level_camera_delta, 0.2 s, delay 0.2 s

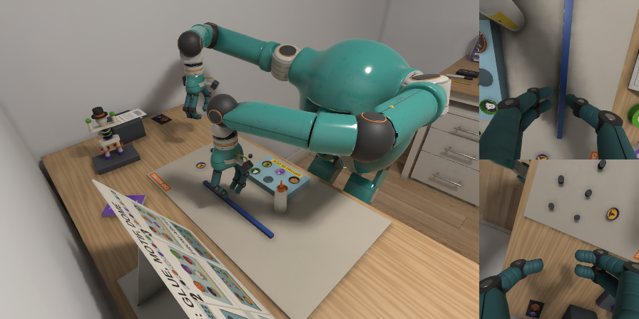R -157 439 876, 0 100 0, -39 0 -92, 42, tips 0 -30 129, 12 29 130, -12 29 130. L -53 507 558, -1 100 -1, -75 -1 -66, 18, tips 0 17 145, 12 -17 146, -12 -18 146. Base. Camera 557, -3 59 81, 100 5 0

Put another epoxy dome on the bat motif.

R500500500500500500501t500500500i500500500m500499500 L579493552501500499485t500497499i500502499m500502500
